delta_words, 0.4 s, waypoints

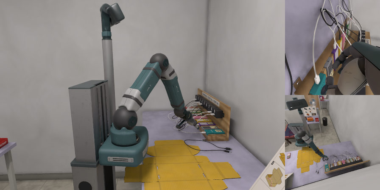R 369 495 1265, 74 67 -3, 3 0 100, 12, tips 17 28 106, 17 66 108, 6 44 74. Base. Camera 580, -1 20 98, 100 3 0

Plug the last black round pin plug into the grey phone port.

R right 8 up 1 near 8 tipaway 0 close 1t500501500i500498500m500500500 B500500500
